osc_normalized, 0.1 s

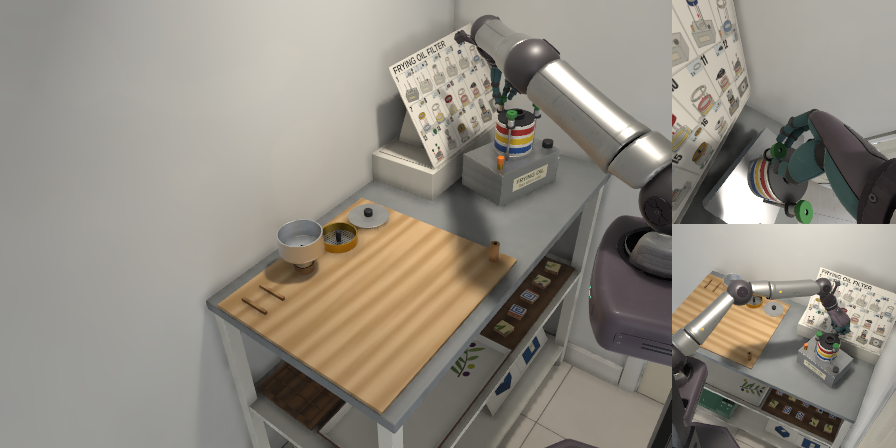R 447 -618 1112, 0 1 -100, -41 -91 -1, 24, tips 16 28 124, 24 68 125, 6 68 124, -10 41 59, -22 39 53. Base. Camera 198 854 1769, 39 -71 -59, -90 -42 -8

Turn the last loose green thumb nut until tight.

[0.002, -0.001, -0.002, 0.003, 0.002, 0.155, 0.52, 0.000, 0.000, 0.000, 0.000, 0.000, 0.000, 0.000, 0.000, 0.000, 0.000, 0.000, 0.000, 0.000, 0.000, 0.000, 0.000, 0.000, 0.000]
